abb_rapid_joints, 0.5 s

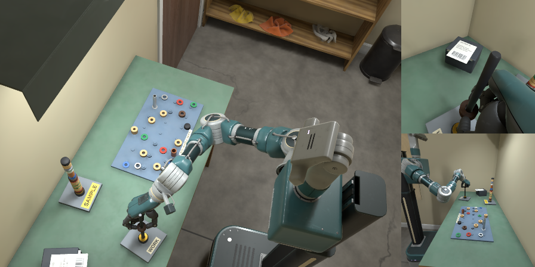R joints 56 22 -61 112 44 -75 63, 487 131 141, -14 38 -91, 94 34 0, 15, tips 17 26 107, 17 66 107, 6 45 62, -10 42 56, -22 42 51. Torso joints 646. Camera 335 460 1332, 3 -52 -85, -97 -22 10
MoveAbsJ [55.7,21.6,-60.6,112.2,44.2,-75.2,63.1], vmax, fine, tool0;
g_MoveTo 14.8;
Set_thumb [17.0,25.8,107.1];
Set_index [17.4,65.8,107.3];
Set_middle [6.3,45.4,62.4];
Set_ring [-10.0,42.3,56.0];
Set_little [-22.0,42.0,50.6];
Set_torso [645.9];

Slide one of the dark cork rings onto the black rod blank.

MoveAbsJ [48.9,22.6,-63.6,109.3,38.1,-68.0,61.1], vmax, fine, tool0;
g_MoveTo 0.0;
Set_thumb [17.0,32.0,104.7];
Set_index [18.3,59.7,105.1];
Set_ring [-10.5,41.8,56.7];
Set_little [-21.6,42.0,50.5];
